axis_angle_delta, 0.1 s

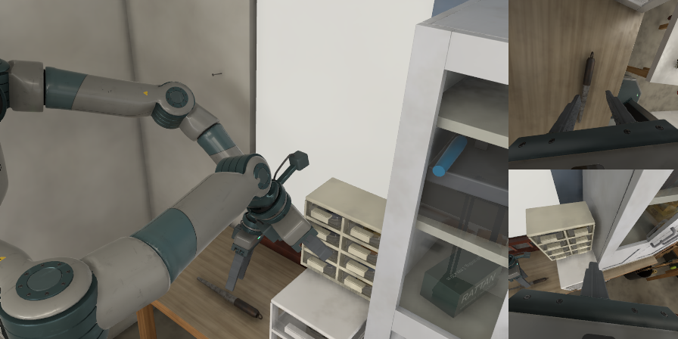R 789 -186 1178, 58 22 -78, 35 -94 0, 0. L 634 160 793, -29 -14 -95, -41 -88 26, 61. Camera 607 -920 1806, 6 85 -52, 100 -7 0

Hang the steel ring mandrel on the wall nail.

right position: 0.0 0.0 0.0
left position: -0.7 0.3 -1.3; rotation: 0.50 0.07 -0.86 12.2
